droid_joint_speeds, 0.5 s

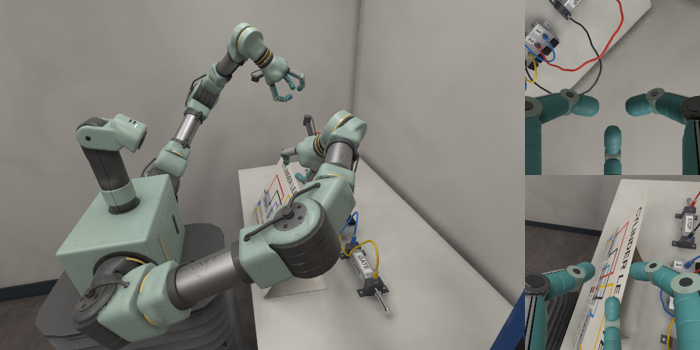R joints 113 12 -91 72 -53 81 -127, 464 134 338, -29 71 -65, 86 -10 -50, 41, tips 0 -29 146, 25 14 147, -25 14 146. L joints 141 49 -94 86 -137 126 68, 526 380 488, 63 19 -75, 6 96 29, 30, tips 0 23 132, 20 -12 133, -20 -11 132. Torso joints 287. Base. Camera 306 -560 718, 7 87 -49, 99 -13 -9

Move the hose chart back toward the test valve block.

[0.05, 0.07, 0.03, 0.09, 0.01, 0.01, 0.06, 0.69, 0.000, 0.000, 0.000, 0.000, 0.000, 0.000, 0.000, 0.000, 0.000, 0.00, 0.00, 0.00, 0.00, 0.00, 0.00, 0.00, 0.79, 0.000, 0.000, 0.000, 0.000, 0.000, 0.000, 0.000, 0.000, 0.000, 0.000, 0.000, 0.000, 0.000]
